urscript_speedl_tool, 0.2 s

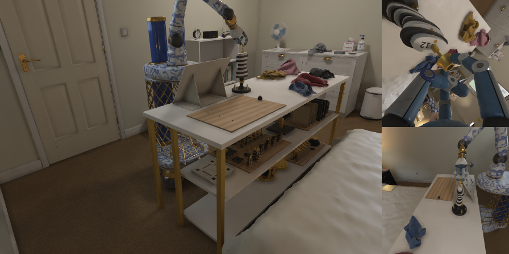R 349 151 1739, 47 77 44, 57 -64 51, 28, tips 0 28 102, 17 8 148, -17 8 148. Base. Camera 1249, -2 40 92, 100 5 0

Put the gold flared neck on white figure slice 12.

speedl(in_tool([0.000, -0.003, 0.005, 0.00, 0.00, 0.00]), a=5)
rq_move(232)
set_thumb([0.000, 0.000, 0.000])
set_index([0.000, 0.000, 0.000])
set_middle([0.000, 0.000, 0.000])
set_base([0.000, 0.000, 0.00])
